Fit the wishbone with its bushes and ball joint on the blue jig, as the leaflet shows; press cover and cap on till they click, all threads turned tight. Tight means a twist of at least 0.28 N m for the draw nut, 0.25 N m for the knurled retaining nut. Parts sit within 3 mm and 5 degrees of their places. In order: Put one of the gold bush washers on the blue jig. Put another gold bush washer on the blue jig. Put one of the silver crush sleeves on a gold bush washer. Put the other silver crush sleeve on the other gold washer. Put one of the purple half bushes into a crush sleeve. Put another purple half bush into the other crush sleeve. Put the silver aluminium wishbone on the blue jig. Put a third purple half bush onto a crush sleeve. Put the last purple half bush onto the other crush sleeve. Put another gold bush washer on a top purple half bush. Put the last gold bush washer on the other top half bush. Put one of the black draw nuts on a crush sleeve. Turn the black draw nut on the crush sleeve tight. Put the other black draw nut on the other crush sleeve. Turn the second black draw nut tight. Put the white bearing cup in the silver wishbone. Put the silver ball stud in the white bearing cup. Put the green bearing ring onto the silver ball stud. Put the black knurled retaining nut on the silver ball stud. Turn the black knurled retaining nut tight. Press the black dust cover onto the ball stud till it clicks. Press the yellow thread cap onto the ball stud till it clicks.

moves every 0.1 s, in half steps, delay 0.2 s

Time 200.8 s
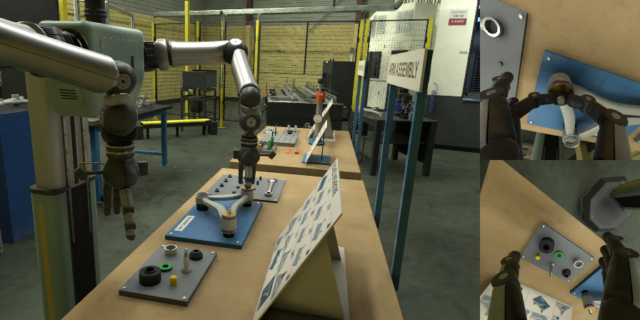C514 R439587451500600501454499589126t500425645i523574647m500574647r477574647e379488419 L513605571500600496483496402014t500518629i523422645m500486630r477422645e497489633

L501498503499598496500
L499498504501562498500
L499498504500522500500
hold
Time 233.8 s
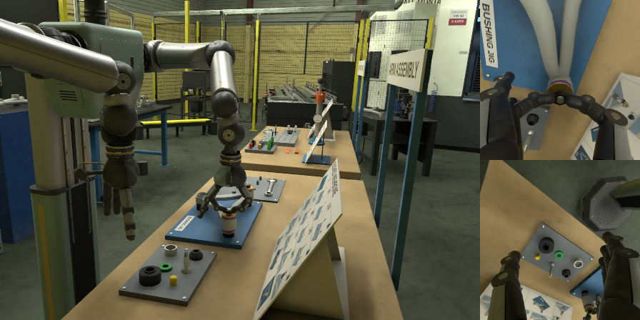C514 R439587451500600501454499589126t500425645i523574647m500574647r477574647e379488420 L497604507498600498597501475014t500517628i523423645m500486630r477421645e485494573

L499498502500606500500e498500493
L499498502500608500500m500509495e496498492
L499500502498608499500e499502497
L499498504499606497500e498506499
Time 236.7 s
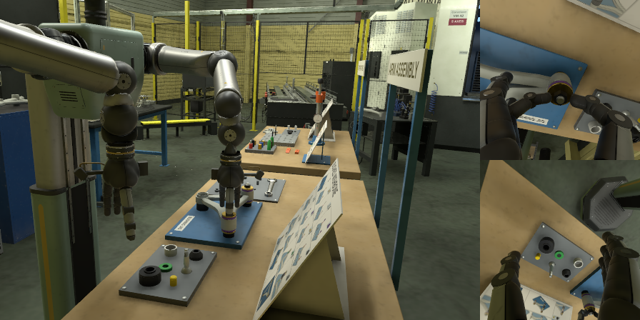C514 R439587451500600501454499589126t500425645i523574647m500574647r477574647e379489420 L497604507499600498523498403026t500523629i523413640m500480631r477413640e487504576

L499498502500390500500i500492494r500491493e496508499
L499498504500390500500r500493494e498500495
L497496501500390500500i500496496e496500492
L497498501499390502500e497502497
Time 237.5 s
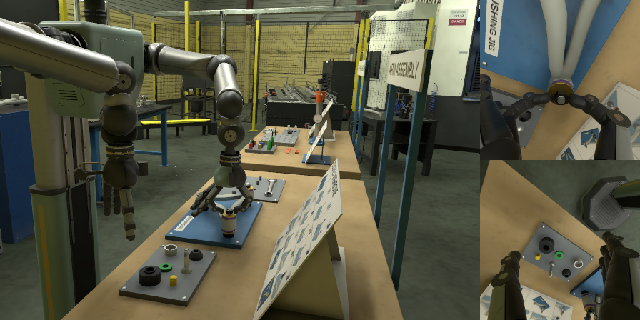C514 R439587451500600501454499589126t500425645i523574647m500574647r477574647e379488420 L497605507499600498595502532025t500522629i523398629m500479631r477401632e487505577

L499498502500390500500e496502492
L497498503499390502500e498500493
L497498503499390502500r500496496e498500495
L499498504500390500500e498502495
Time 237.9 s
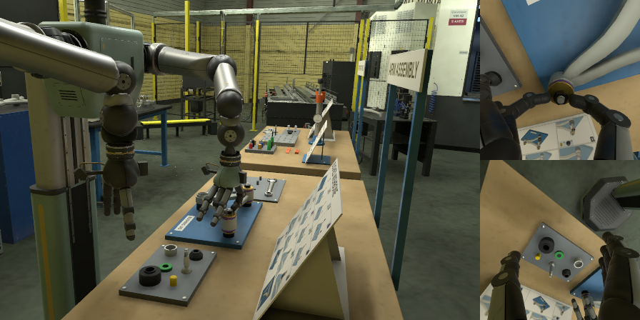C514 R439587451500600501454499589126t500425645i523574647m500574647r477574647e379488420 L497605507499600498540502592025t500522629i523398629m500479631r477402633e487505576

L499498504500390500500t500499500m500502499e498506499
L499498502500390500500t500495500m500506499e496506499
L499498502499390502500m500505500e498502495
L499498504499388502500m500505500e498498493
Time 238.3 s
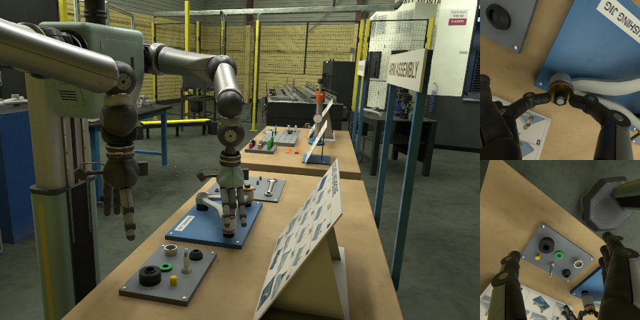C514 R439587451500600501454499589126t500425645i523574647m500574647r477574647e379488420 L497605507499600498459501591022t500521629i523398629m500481630r477402633e487506576

L499498504500396500500t500500499i500500501m500502498r500496496
L499498504500438500500t500497497i500502502m500508495r500498499
L499500504500488500500t500494495i500506505m500512492r500502501
L499498504500542500500t500495497i500506505m500510495r500505504
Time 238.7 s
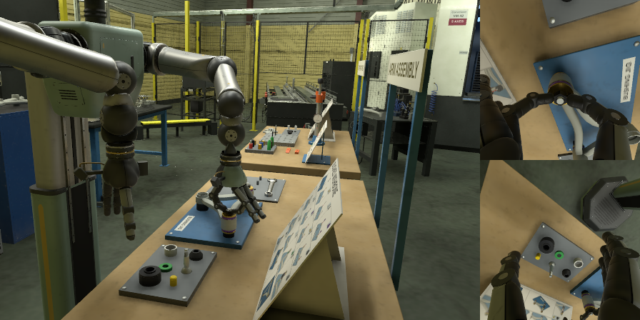C514 R439587451500600501454499589126t500425645i523574647m500574647r477574647e379488420 L497605507499600498411500545016t500519628i523398629m500484630r477402633e487507577

L499496504500584500500t500493498i500506505m500511496r500506505
L499496504499604497500i500506505m500511495r500507505e498470489
L499498504499606497500t500492497i500507505m500513494
L499498504500606500500i500507504m500513493r500504503
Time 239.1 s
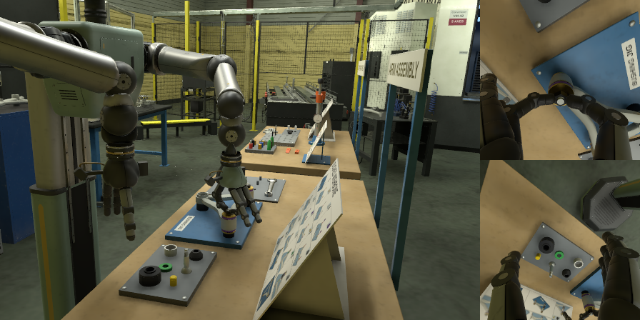C514 R439587451500600501454499589126t500425645i523574647m500574647r477574647e379488420 L497605507499600498445501583014t500517628i523405635m500486629r477408638e487503576

L499498504500606500500t500491496i500507504m500514493r500505503
L501498504498606499500i500507504r500504502
L501498504498606499500i500507504r500501501
L501498503501606498500i500507504r500502501e493484485
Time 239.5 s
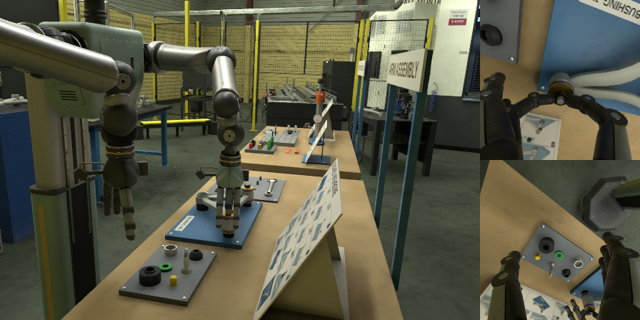C514 R439587451500600501454499589126t500425645i523574647m500574647r477574647e379488420 L496605507499600498522502598014t500517628i523413641m500486630r477414642e486497574

L501498503501606498500t500492497i500506503m500514493e494490487
L499498502500606500500t500493497m500513493r500501500e498500493
L499498502500606500500t500494497i500503501m500512494r500502501e499506496
L499500502498608499500m500511494r500503501e501502498
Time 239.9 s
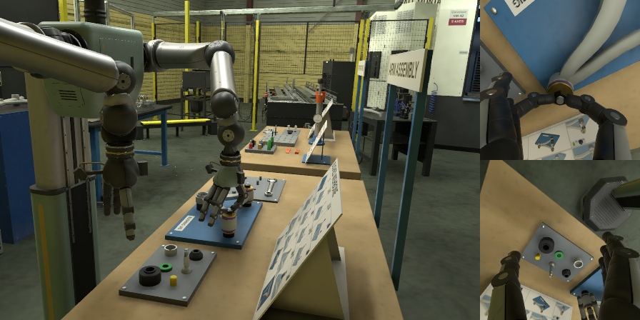C514 R439587451500600501454499589126t500425645i523574647m500574647r477574647e379488420 L496605507499600498585502553013t500517628i523421645m500485630r477416643e485495573

L499500502498606499500t500495497e499502497
L499498504501604498500t500495498m500510495r500503501e498504495
L499498502501606498500r500504501e498502493
L499500502500608500500t500494497m500511494e498502493
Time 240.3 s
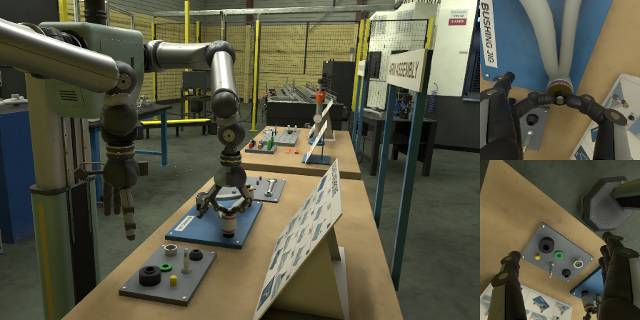C514 R439587451500600501454499589126t500425645i523574647m500574647r477574647e379488420 L497605507499600498597501476014t500517628i523423645m500485630r477419644e486495573

L499500504498608499500e498504499
L499500504498606499500e498504499
L499500504500606500500e498504495
L499498504501608498500e498504495
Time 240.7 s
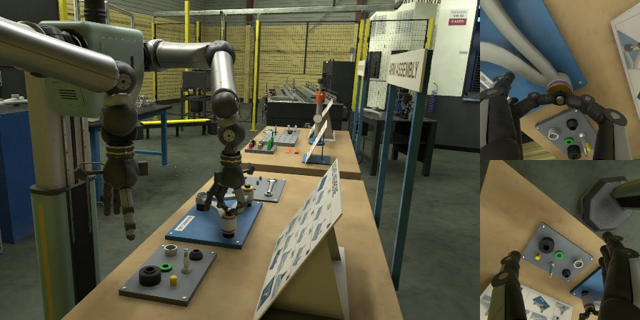C514 R439587451500600501454499589126t500425645i523574647m500574647r477574647e380488420 L497605507499600498549499413014t500517628i523423645m500486630r477423645e486494573

L499498502499608497500t500493496m500513493e499502497
L499500504498606499500e499500497
L499498504500608500500e499504496
L499498504500608500500t500492496e496504494
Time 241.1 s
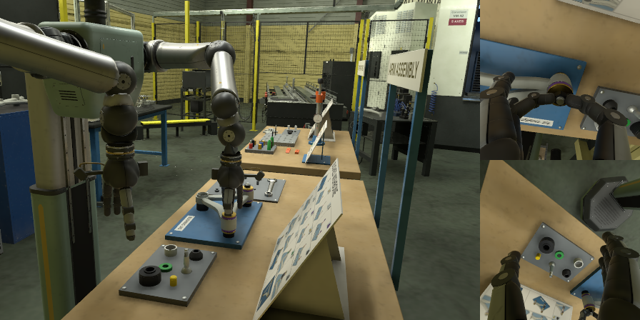C514 R439587451500600501454499589126t500425645i523574647m500574647r477574647e379488420 L497605507499600498472498404014t500517628i523423645m500486630r477423645e486494573

L499498504500600500500e496496492
L499498504498562499500
L499498504498520499500
hold
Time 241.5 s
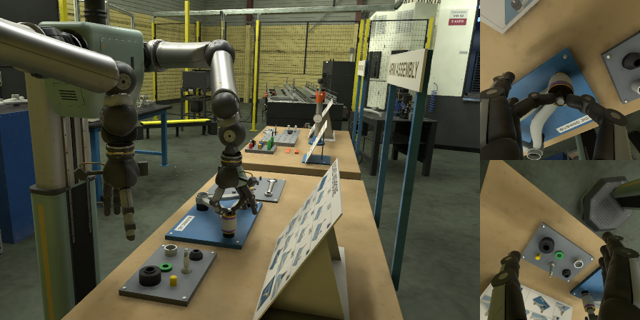C514 R439588451500600501454499589126t500425645i523574647m500574647r477574647e379488420 L497605507498600498418497442014t500517628i523423645m500486630r477423645e485493573

L499498504500500500500t500493497m500512494
Lt500495498m500509496
Lt500498499m500503498
L499498504500498500500t500501500m500499500
hold
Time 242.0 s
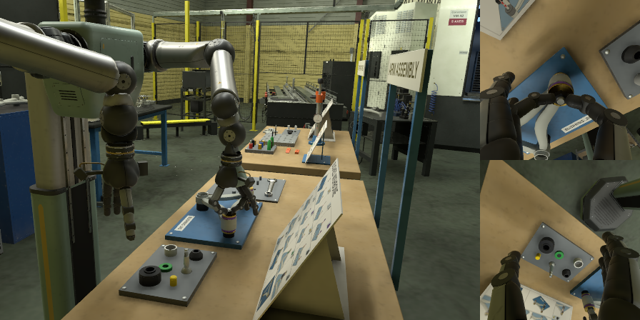C514 R439587451500600501454499589126t500425645i523574647m500574647r477574647e379488420 L497605507498600498418497443014t500518629i523423645m500486630r477423645e485493572

L499500504500492500500t500501500m500499500
L499500504500474500500
L497498503500450500500t500503500i500497499m500496500r500497499
L497498503500422500500t500504500m500495500
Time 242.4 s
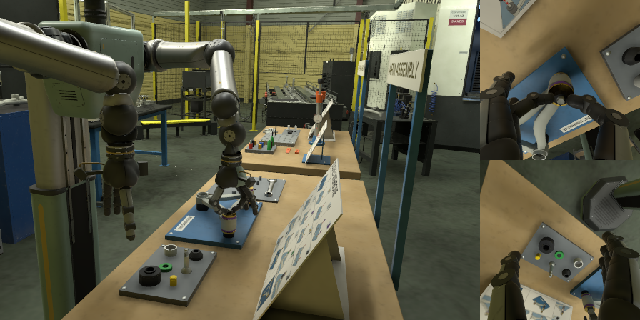C514 R439587451500600501454499589126t500425645i523574647m500574647r477574647e379488420 L497605507498600498423498436017t500519629i523423645m500484630r477423645e485494573

L497498503500400500500t500504500m500497500
L497500503500394500500t500502500i500494497r500494497
L497500503500392500500t500500501i500489494r500489494
L497498503500390500500t500499500i500486492m500499500r500487492
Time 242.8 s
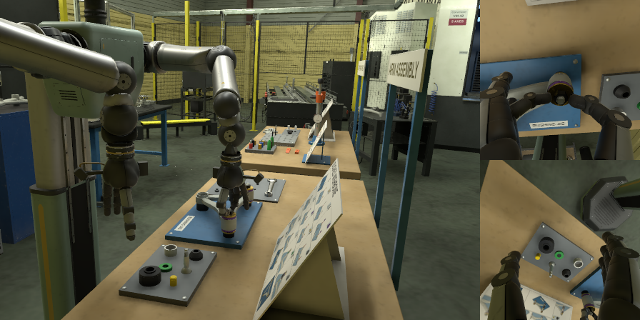C514 R439587451500600501454499589126t500425645i523574647m500574647r477574647e379488420 L497605507499600498481498402025t500523628i523419644m500480630r477419643e487500575

L496498501500390500500i500487491r500488492
L497498501499390502500i500491493r500490493e498518499
L499498504499390502500i500493494r500493495e499504497
L499498504500390500500i500492493r500494496e498502493
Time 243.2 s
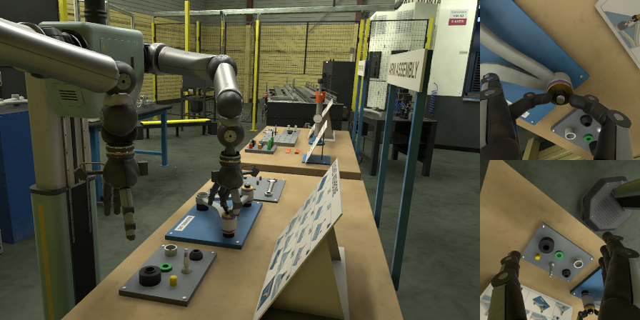C514 R439587451500600501454499589126t500425645i523574647m500574647r477574647e379488420 L497605507499600498560499420025t500522628i523405635m500480631r477404634e487506577

L497498501502390501500r500496497e493502489
L497498501502390501500i500496496r500497498e493500491
L497498501500390500500i500496497e496500492
L497498501500390500500e496502499
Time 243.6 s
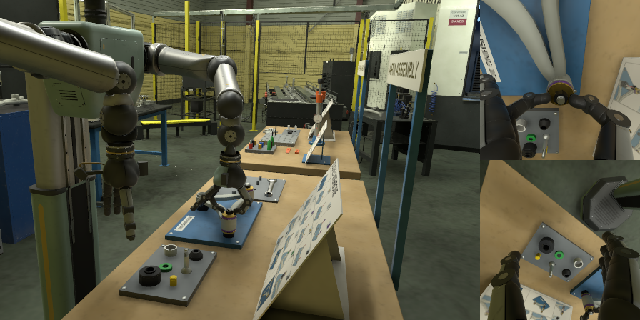C514 R439587451500600501454499589126t500425645i523574647m500574647r477574647e379488420 L497605507499600498600501491025t500522628i523400632m500480631r477398629e487506576

L499496502499390502500e498498495
L499498504499390502500i500499499e498502499
L499498504500390500500e498502495
L499500504500388500500e498502495
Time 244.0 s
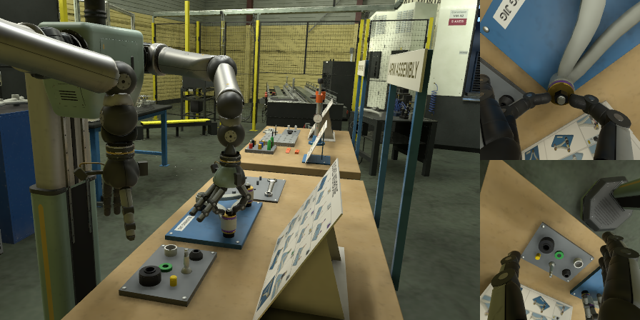C514 R439587451500600501454499589126t500425645i523574647m500574647r477574647e379488420 L497605507499600498574503567025t500522628i523397629m500480631r477399630e487506577

L499498502500390500500e496502492
L499498504499390502500e499504497
L499498504499390502500t500499500m500502500e499500497
L499498504500388500500t500495500m500505500e498504495
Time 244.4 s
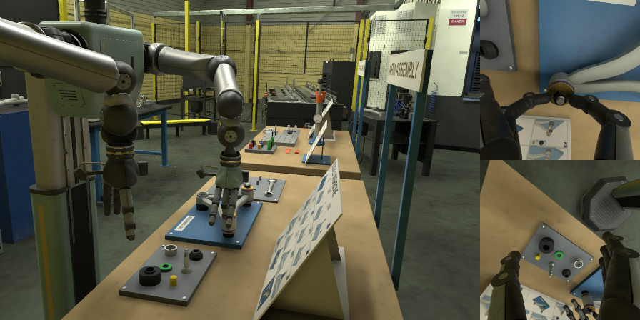C514 R439587451500600501454499589126t500425645i523574647m500574647r477574647e379488420 L497605507499600498510502599025t500522628i523397629m500480631r477399630e487506576

L499498502500390500500e497504497
L497498503499390502500m500505500
L497498503499398502500t500497498i500501501m500508496r500499499
L499500504500436500500t500487492i500505504m500524484r500502501
